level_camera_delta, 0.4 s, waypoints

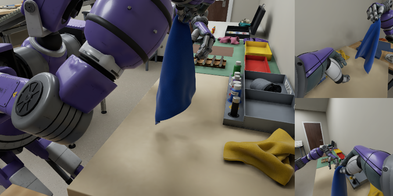R 92 80 621, -11 71 70, 84 -31 45, 0, tips 14 40 125, 23 52 126, 7 47 125, -10 43 56. L 169 248 855, -45 78 -44, -61 9 79, 33, tips 15 -23 124, 23 -71 125, 6 -71 125, -10 -40 66. Base. Camera 455, 0 45 89, 100 0 0

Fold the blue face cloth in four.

R500500500500500500501t504531485i496485493m498487492r500500500 L501516473485487518490t500492499i500504500m500505500r500500500 B500500500
